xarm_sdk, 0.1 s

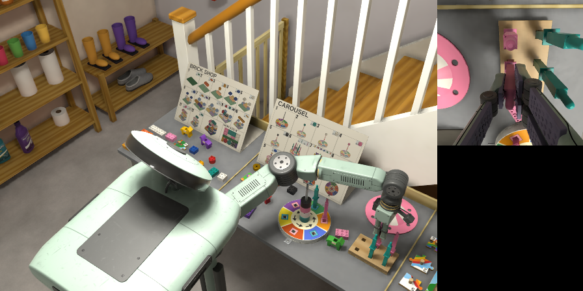R 624 -484 114, 0 0 -100, -99 11 0, 11. Base. Camera -459 -636 1448, 59 45 -67, 56 -82 -6
arm.set_servo_cartesian([623.7, -484.4, 113.7, -180.0, 0.2, -96.5])
arm.set_gripper_position(77)
base.move(0.0, 0.0, 0.0)

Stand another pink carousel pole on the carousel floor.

arm.set_servo_cartesian([622.8, -482.1, 135.3, -180.0, 0.1, -96.4])
arm.set_gripper_position(0)
